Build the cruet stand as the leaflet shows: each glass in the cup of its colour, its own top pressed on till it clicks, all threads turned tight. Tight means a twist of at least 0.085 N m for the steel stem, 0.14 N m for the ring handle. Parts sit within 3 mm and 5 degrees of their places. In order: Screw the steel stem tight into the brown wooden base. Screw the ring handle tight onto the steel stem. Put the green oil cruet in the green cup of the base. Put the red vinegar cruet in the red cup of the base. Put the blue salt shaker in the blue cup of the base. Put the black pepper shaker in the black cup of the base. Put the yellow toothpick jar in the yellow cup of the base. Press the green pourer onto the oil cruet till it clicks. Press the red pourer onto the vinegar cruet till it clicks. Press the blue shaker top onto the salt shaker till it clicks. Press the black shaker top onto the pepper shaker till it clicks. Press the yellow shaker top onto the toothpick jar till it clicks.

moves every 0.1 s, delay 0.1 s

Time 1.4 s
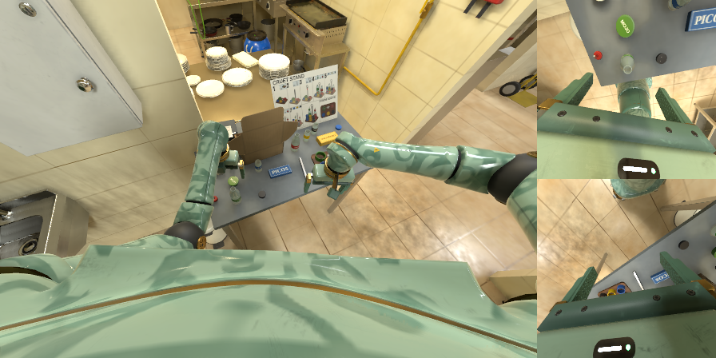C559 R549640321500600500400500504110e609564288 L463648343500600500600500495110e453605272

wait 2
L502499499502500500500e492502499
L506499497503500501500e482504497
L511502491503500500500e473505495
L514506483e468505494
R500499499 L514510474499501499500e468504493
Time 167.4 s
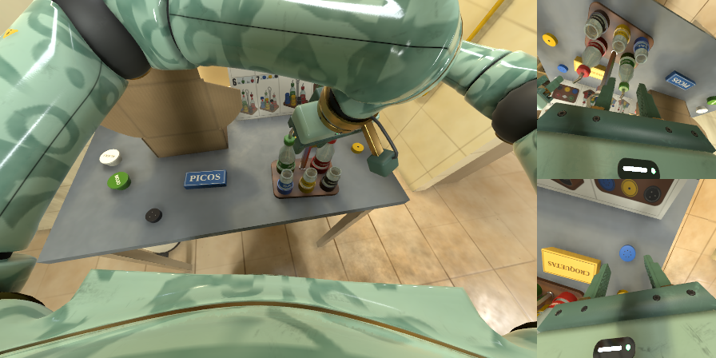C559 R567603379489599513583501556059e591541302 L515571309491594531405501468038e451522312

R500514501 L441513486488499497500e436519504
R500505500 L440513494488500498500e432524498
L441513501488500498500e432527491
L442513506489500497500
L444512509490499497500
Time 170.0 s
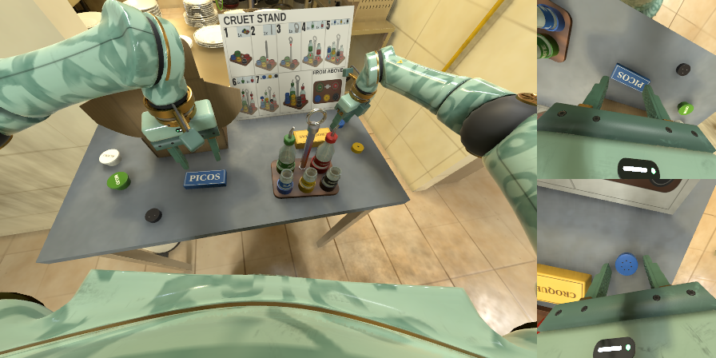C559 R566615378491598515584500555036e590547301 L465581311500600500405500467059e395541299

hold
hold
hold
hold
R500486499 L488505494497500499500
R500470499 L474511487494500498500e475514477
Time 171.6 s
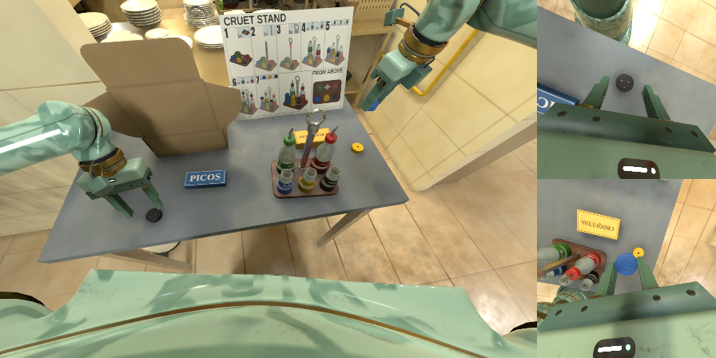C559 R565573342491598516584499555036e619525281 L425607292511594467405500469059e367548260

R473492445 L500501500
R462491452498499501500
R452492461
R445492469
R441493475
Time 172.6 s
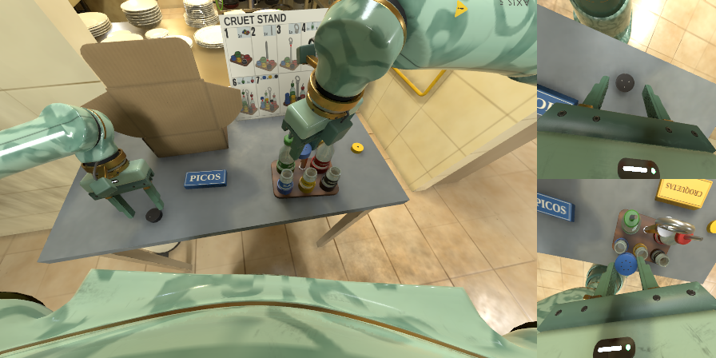C559 R516577310491599514583500555036e594525301 L425608292511594467405500469059e367548260

R493540497
R498529499
R500515499
R500505499
hold
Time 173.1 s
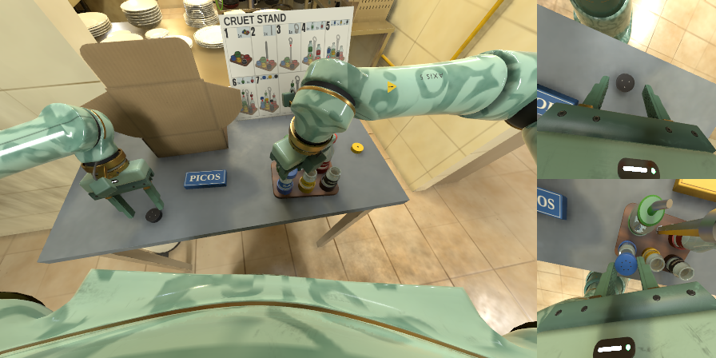C559 R514590309490598514583501555036e592533302 L425608292511594467405500469059e367548260

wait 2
R500501500
R499503502
R499504503
R499504503
R498504502
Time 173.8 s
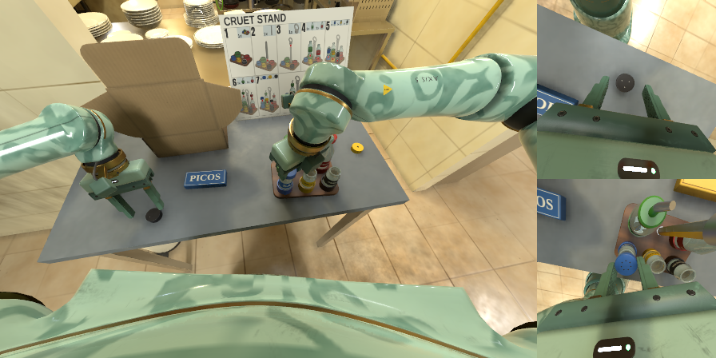C559 R514591310490599514583501555036e592534302 L425608292511594467405500469059e367548260

R498504502501500499500
R499504502
R499504501
R500505500
R501505500
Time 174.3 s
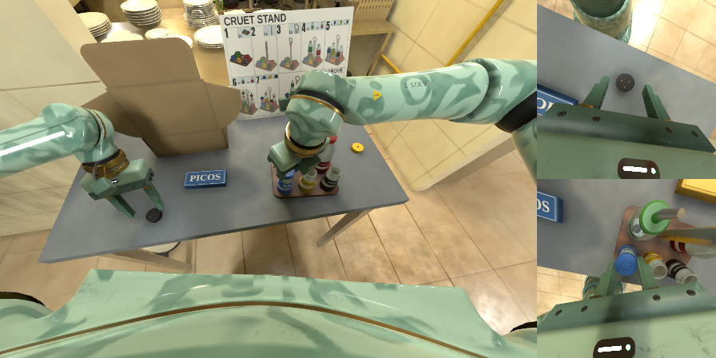C559 R513594311491599515583499555036e590536302 L425608292511594467405500469059e367548260

R501505500
R500505499
R500505499
R500505499
R500506500
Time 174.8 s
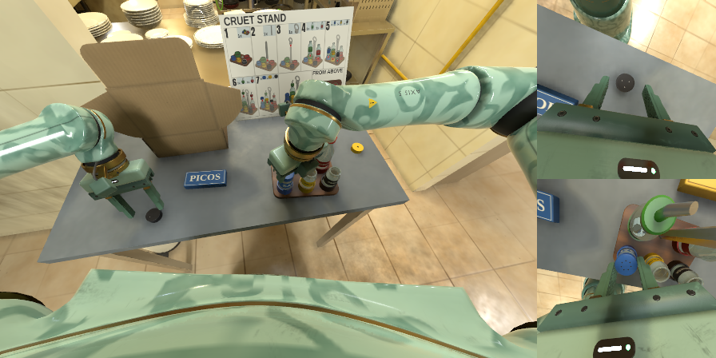C559 R513597311491598515583499555036e590537302 L425608292511594467405500469059e367548260

R500508500
R500500500500500500500
hold
hold
hold
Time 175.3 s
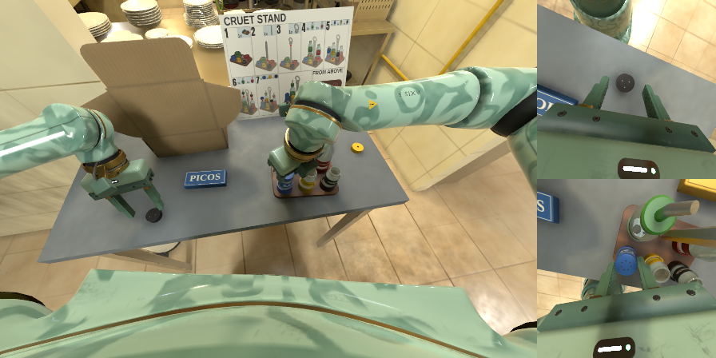C559 R513597311491598515583499555036e591537302 L425608292511594467405500469059e367548260

hold
hold
R500500499499500500511 L501508499
L501516499
L500517499
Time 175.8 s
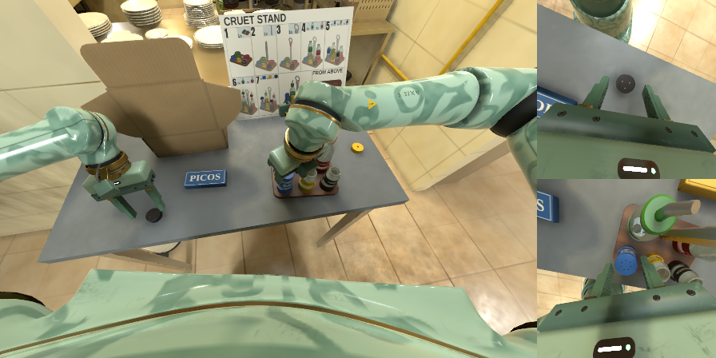C559 R513597311491599515583500555047e591537302 L425610292511594467405500469059e367548260

L500514500
L501508500
hold
hold
L499499500501500500460
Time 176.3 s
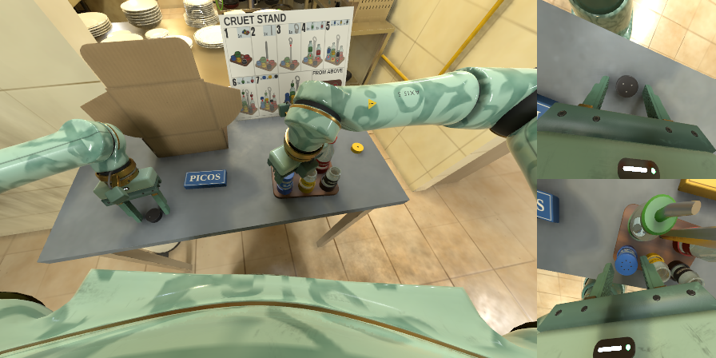C559 R513597311491599514583500555047e590537302 L425615292511594467405500469059e368551260

L499499500501500500460
L500500499500500500460
L501500499500499500490
L501500500500499500490
L500500500500500500490
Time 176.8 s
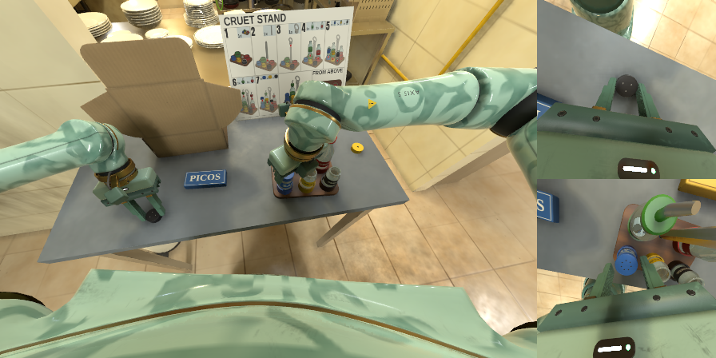C559 R513597311491599514583500555047e590537302 L425615292511594468405500468036e368551260

hold
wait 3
R501487499 L501488500
R506475499500498499500 L506476501500498500500
R524479496500491497500 L523474503501490501500
R544489492499483495500 L541478506501482502500
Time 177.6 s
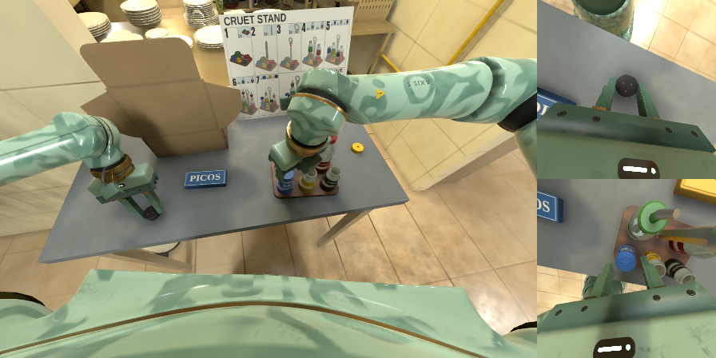C559 R515592311491599514583499556047e592534302 L426610292511594468406500467036e368549260

R558497491499478493500 L553481509502478503500
R564501492499476492500 L558484511503476503500
R565503496498474491500 L559485511503474502500
R564504504498472491512 L558485511502473502500
R558504519497470491500 L559485511502473501500
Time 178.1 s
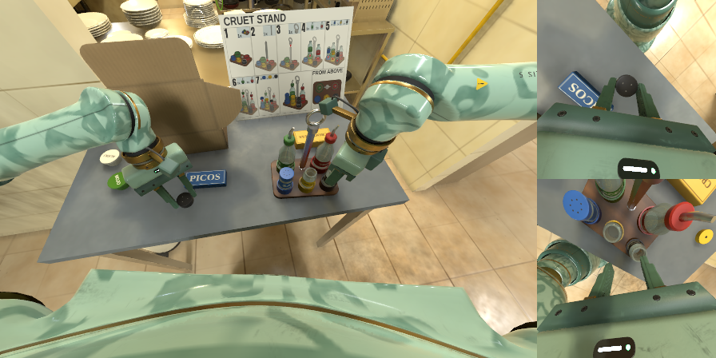C559 R548590308499599510548491587047e619526282 L457599298518596480431498428036e382555284

R551504534497469490500 L560485511502474501500
R539504548496470490500 L558485511502474500500
R529504557496472491500 L559484512502473499500
R522503560497474492500 L559484512502474498500
R518506559497476493500 L558484511501474498500
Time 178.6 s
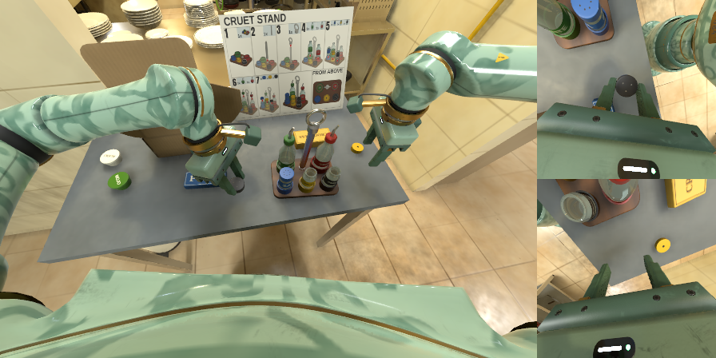C559 R569592328509599506499494600059e619523281 L486592303522597492469499405036e403551302

R514518548498481494500 L559484511501473497500e553486521
R510529534499487496500 L559484512501474496500e554487516
R505530518500493498500 L559484511501474495500e553484511
R502525506 L559484511502474495500e553482507
R500515500 L558485511501474495500e555483502
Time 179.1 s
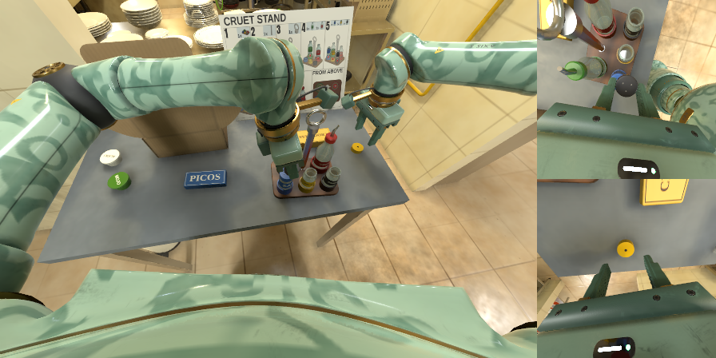C559 R575603349516599504469501595059e608527292 L519584309527596506518501402036e432542313

R500506499 L554490511501475495500e551488498
L542506509501481496500
L526522505501488497500
L512526503501494498500
L503523501
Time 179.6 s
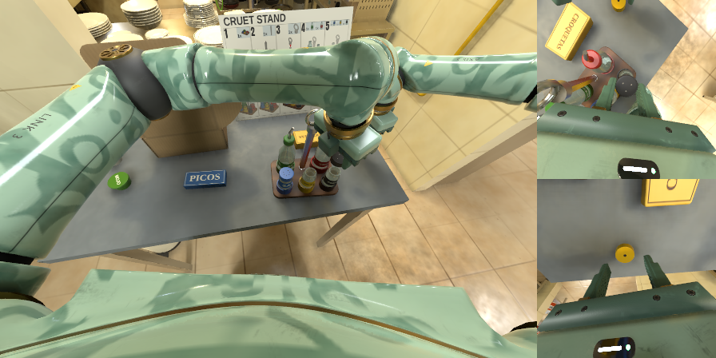C559 R575607350516599505468500595059e608529292 L544585313528594518554500416036e457540312

L499514501
L499505501
hold
hold
hold
L500501499
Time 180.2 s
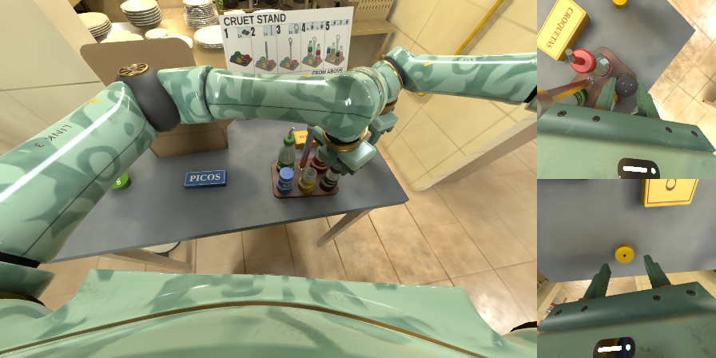C559 R576607350516599505468500595059e608529292 L545590314528594519555500416036e457543312

L500503499
L499505499
L499505499
L500505499
L500505499
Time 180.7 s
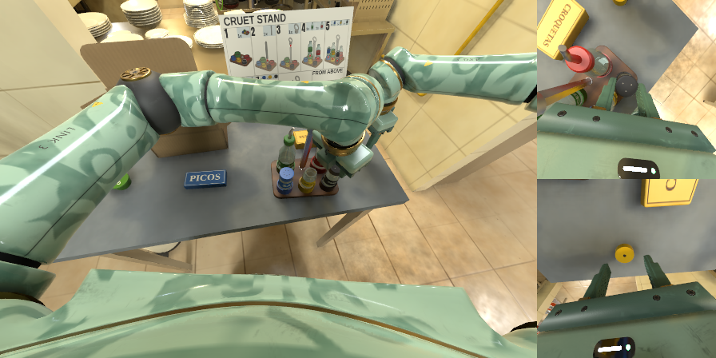C559 R576607350516599505468500595059e608529292 L544593314528594519555500416036e457544312

L500505499
L500505500
L500505500
L500505500
L499505499
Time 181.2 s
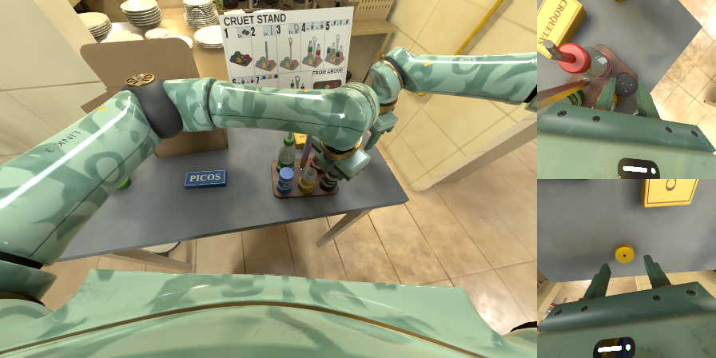C559 R576607350516599505468500595059e608529292 L545596314528594518555500416036e457546311

L499505499
L500507499
L500509500
L499510500
L500500500
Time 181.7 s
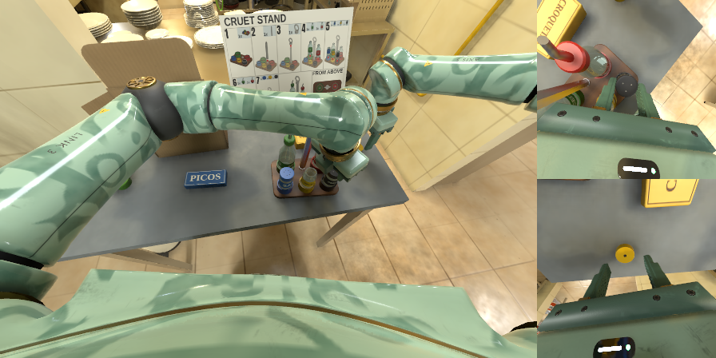C559 R576607350516599505468500595059e608529293 L545597314529594519555500416036e457547312

hold
hold
hold
hold
hold
R500509498 L499500499500499500511
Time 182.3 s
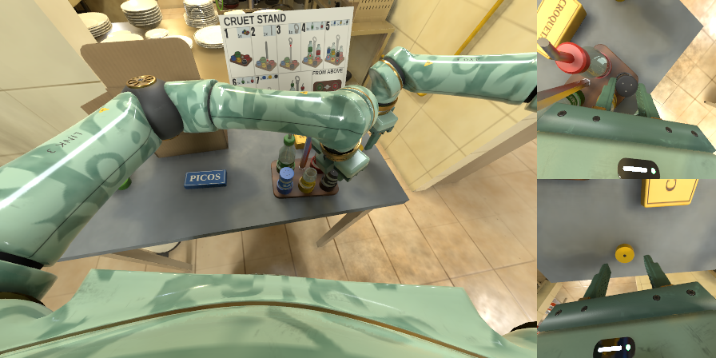C559 R576607350516599505468500595059e608529292 L545596314528594519555500416036e457547311

R501518496
R501520497
R500517499
R499510500
hold
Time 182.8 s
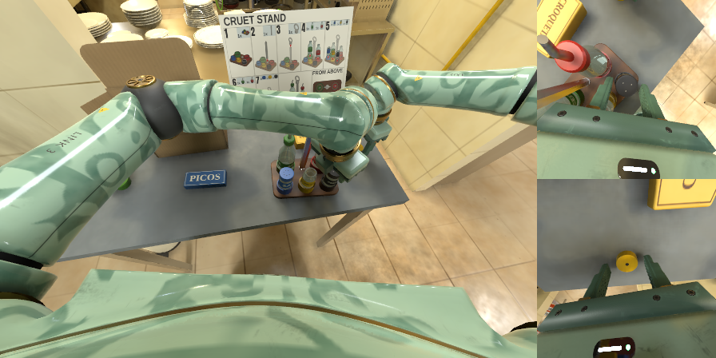C559 R576615349516599505468500595059e608534293 L544597313528594519555500417047e456547311

hold
R500499499500500499460
R500499499500500499460
R500500500500500500460
R500500500500500500490
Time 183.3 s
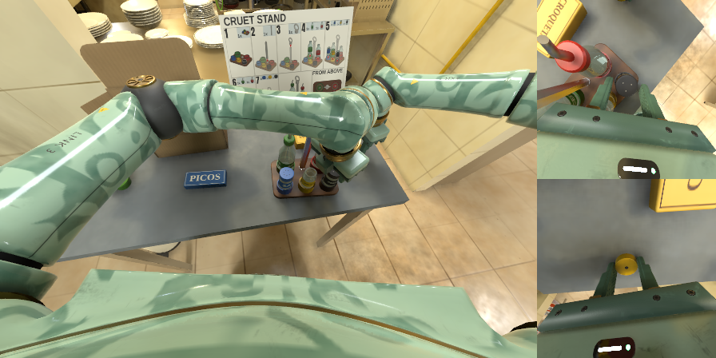C559 R576616349517598505468500595036e607534293 L544596314528594519555500417047e457547311

R500499499500500500490
R500499499500500500490
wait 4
R500487500 L499487499
R500473498501499500500 L496476498
R499462491500497500500 L480476491498501502500
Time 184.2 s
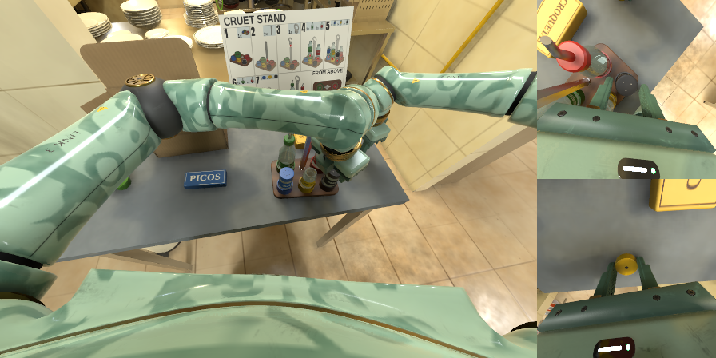C559 R576614349517598505468500595036e608533293 L544594313528594519555500417047e456545312

R498457482499494500500 L464483484497501504500
R497463466499489500500 L451489480496500505500
R497474452499484501500 L444494478496500506500
R496484444499481501500 L441496480496500507500e455487500
R492489442498479500500 L439496484495500508500e455489496
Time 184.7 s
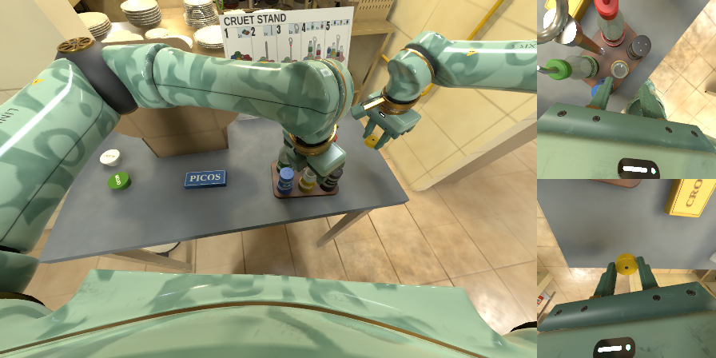C559 R575594332514599510449499586036e621520279 L521586305521597514555500416047e436534314

R480491446498476500500 L438496492495500508500e450490493
R467490453499473500500 L437496499495500507500e447491488
R454490470499472500500 L437496507495500507500e447493483
R444490486499474500500 L439496513495500508500e450495480
R440491498500476500500 L442497517495500507500
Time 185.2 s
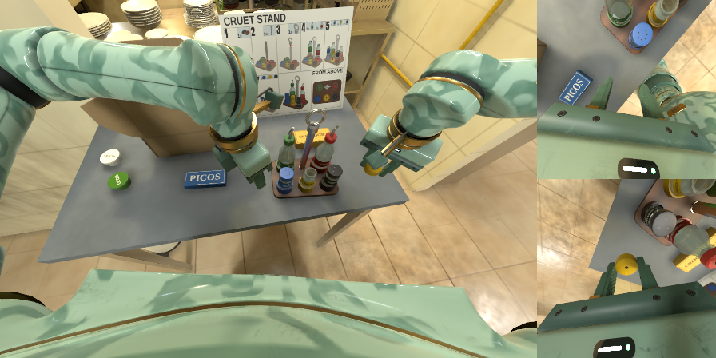C559 R558588310509599514415500553036e617515281 L487583304509599506555500416047e407530307

R441493505500478500500 L447497517495500506500
R445497507500481500500 L459497513497499506500
R454503506501485501500 L473498509498500504500
R473510504501491501500 L486499505
R489515502500496501500
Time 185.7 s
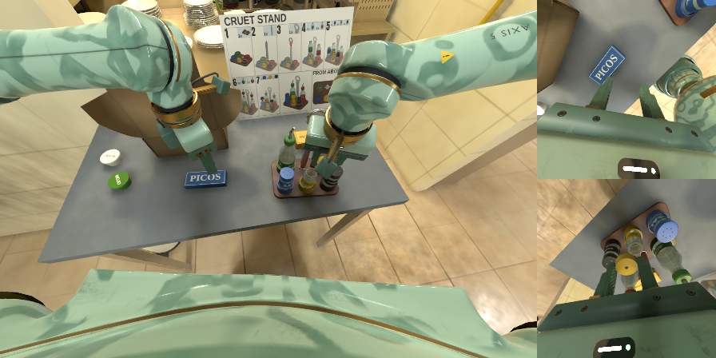C559 R532586312505598517403501523036e599512295 L466582311501600500555499416047e394529299

R497511500
R499505499
hold
hold
hold
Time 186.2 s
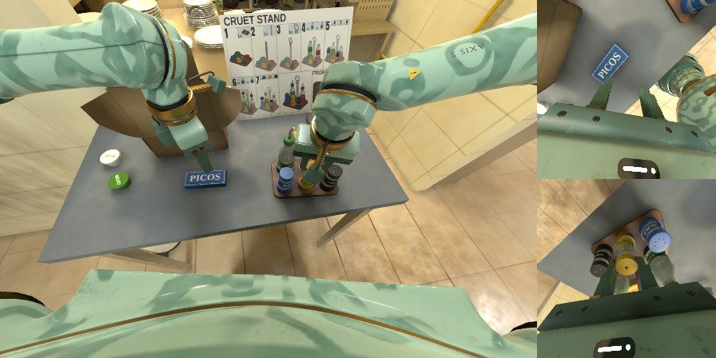C559 R529591313503598517402500520036e596515297 L465582312501600500555499416047e393529298

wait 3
L501499499
hold
hold
L500500500
hold
hold
R500502499
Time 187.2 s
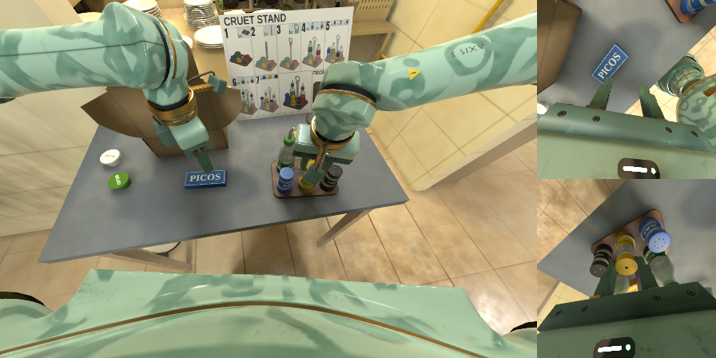C559 R529591313503598517402500520036e596515297 L465582312501600500555499416047e393529298

R500504499
R500505500
R500505500
R500506499501500499500
R500506499
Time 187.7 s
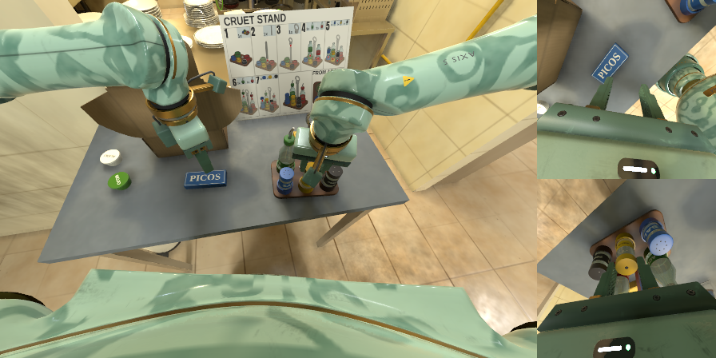C559 R529593313503598517402500520036e595516298 L465582312501600500555499416047e393529298

R500505499500500500500
R500505500
R501505500
R500505499
R500505499
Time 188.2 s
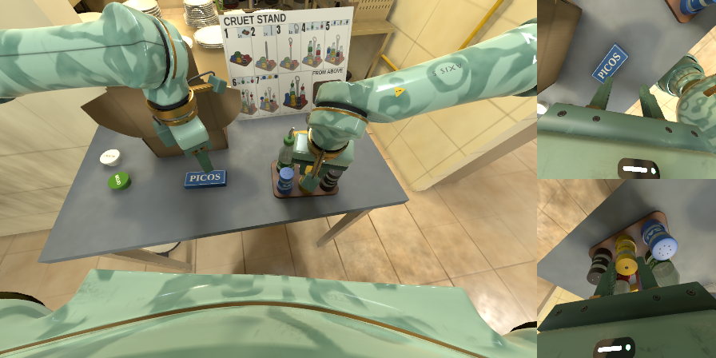C559 R529597313504598518402500520036e595518299 L465582312501600500555499416047e393529298

R500505500
R500507500
R501508500
R500500500
hold
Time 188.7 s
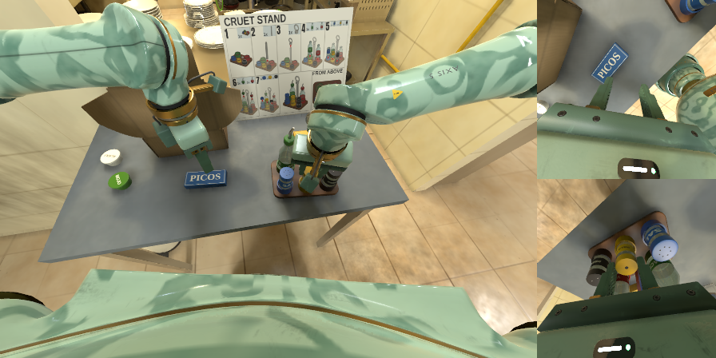C559 R529597313504598518402500520036e595518299 L465582312501600500555499416047e393529298

hold
hold
hold
hold
R501500499500500500511
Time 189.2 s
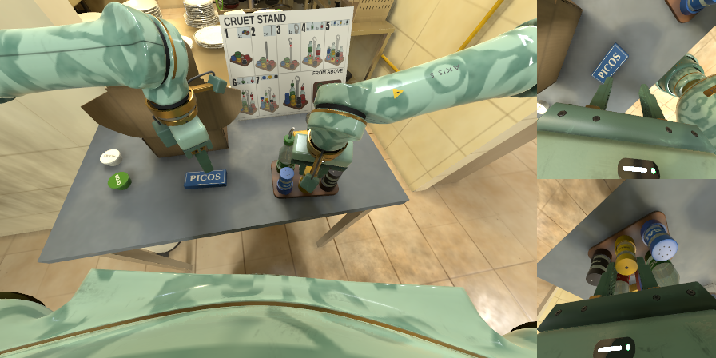C559 R529597313504598518402500520036e595518299 L465582312501600500555499416047e393529298

hold
hold
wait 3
R501485500
R505471500
R521463502
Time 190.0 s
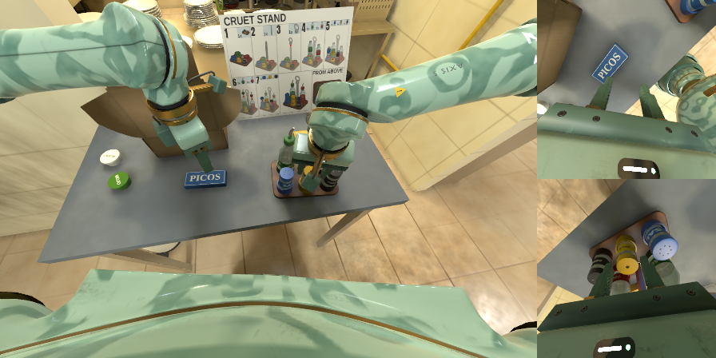C559 R529593313504598518402500520047e596515297 L465582312501600500555499416047e393529298

R539461504500500500513
R550461506
R554463506
R553464506
R550466506
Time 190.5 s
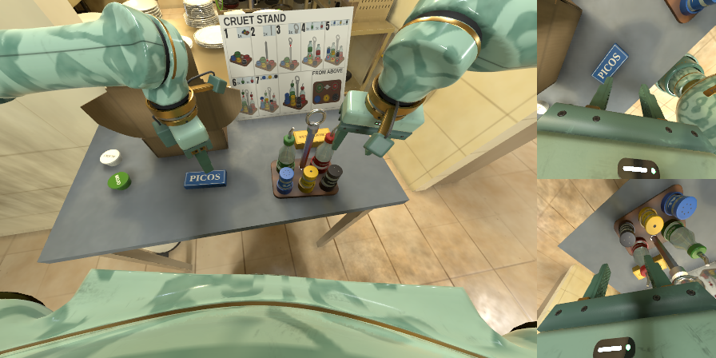C559 R549574315503598518402499520060e614508280 L465582312501600500555499416047e393529298

R540474504
R528482502
R515490501
R504497501
hold
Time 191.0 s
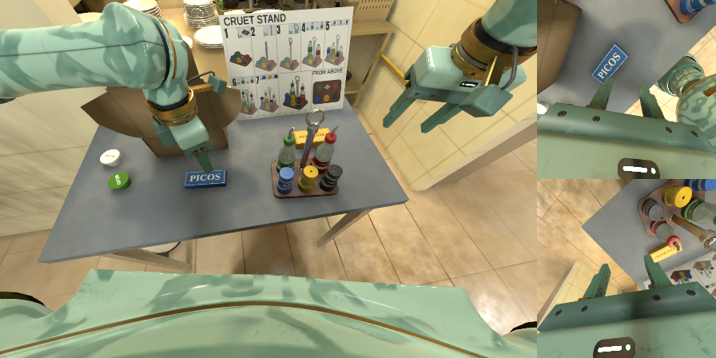C559 R568562317503598518402500520060e625507265 L465582312501600500555499416047e393529298

R500500500
hold
hold
hold
hold
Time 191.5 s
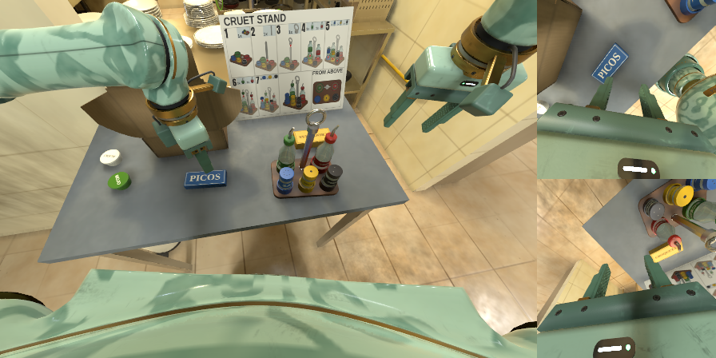C559 R568562317504598518402500520060e625507266 L465582312501600500555499416047e393529298

hold
hold
hold
hold
hold
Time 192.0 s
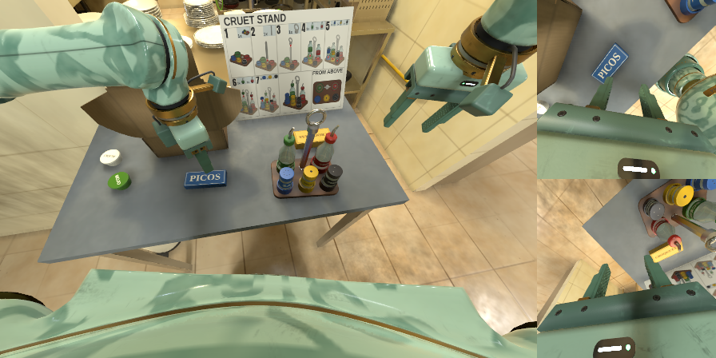C559 R568562317504598518402500520060e625507266 L465582312501600500555499416047e393529298

done
